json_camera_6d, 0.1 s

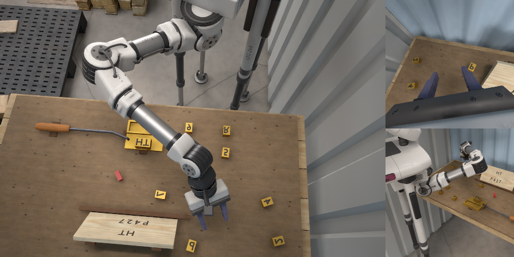R 62 263 876, 24 82 53, -92 36 -14, 56. Base. Camera 1878, 0 -35 -94
{"arm": {"position": [0.062, 0.263, 0.876], "rotation": [0.306, 0.452, -0.838, -0.922, 0.360, -0.142], "gripper": 0.056}, "base": [0.000, 0.000, 0.000]}

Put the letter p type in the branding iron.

{"arm": {"position": [0.055, 0.277, 0.878], "rotation": [0.108, 0.503, -0.858, -0.991, 0.125, -0.052], "gripper": 0.056}, "base": [0.000, 0.000, 0.000]}
